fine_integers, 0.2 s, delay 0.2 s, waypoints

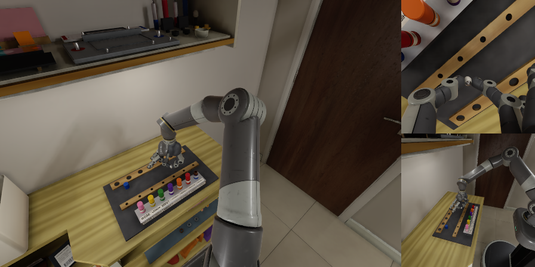R 634 -116 79, 4 5 -100, 63 77 6, 10, tips 0 -18 176, 30 110 169, 0 16 178, -30 110 169. Base. Camera 11 109 841, 64 -42 -65, -56 -83 0
63355,-11604,7924,10461,29356,902,1016,0,-1780,17574,3034,10969,16888,0,1566,17778,-3034,11026,16876,0,0,0

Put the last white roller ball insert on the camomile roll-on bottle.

55039,-17534,12994,18444,25021,791,0,0,-1107,17328,3034,10173,17304,0,682,17425,-3034,10345,17304,107,-1,-9
